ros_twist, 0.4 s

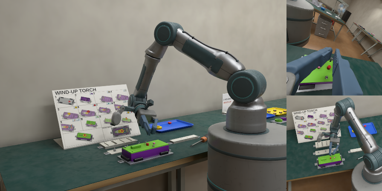R 342 235 912, -85 41 -34, 37 91 18, 8. Base. Camera -553 1026 1245, 76 -64 -15, -65 -76 -2

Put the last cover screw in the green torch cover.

twist: {linear: {x: -0.021, y: 0.214, z: -0.052}, angular: {x: 0.01, y: 0.07, z: -0.28}}
gripper: {position: 0.008}
cmd_vel: {linear: {x: 0.000, y: 0.000}, angular: {z: 0.000}}
